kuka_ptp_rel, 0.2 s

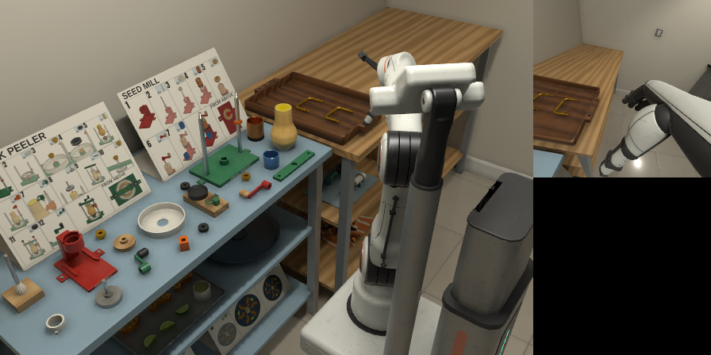R joints 59 -20 118 -27 43 45, 331 -448 184, 41 -12 -91, -16 -99 6, 136, tips 21 -16 175, 30 149 177, 6 149 178, -18 150 173, -40 147 146. Torso joints 334. Base. Camera -325 853 985, 53 -60 -59, -77 -64 -4

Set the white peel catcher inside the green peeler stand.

PTP_REL {A1 -3.32, A2 0.34, A3 -1.88, A4 1.73, A5 2.91, A6 -8.47}
